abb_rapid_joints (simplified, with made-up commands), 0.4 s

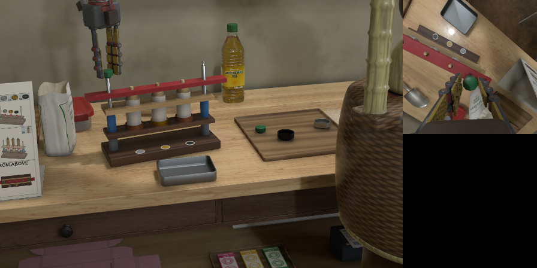R joints -39 56 11 43 0 70 -163, 661 521 270, -1 -1 -100, -39 92 0, 38. Torso joints 329. Camera -885 1019 742, 82 -42 -39, -46 -89 -3
MoveAbsJ [-39.5,56.4,11.3,42.7,0.0,69.6,-163.4], v10, fine, tool0;
g_MoveTo 37.6;
Set_torso [328.8];

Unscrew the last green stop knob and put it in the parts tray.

MoveAbsJ [-39.5,56.9,11.1,42.3,0.1,69.9,-152.2], v10, fine, tool0;
g_MoveTo 41.7;
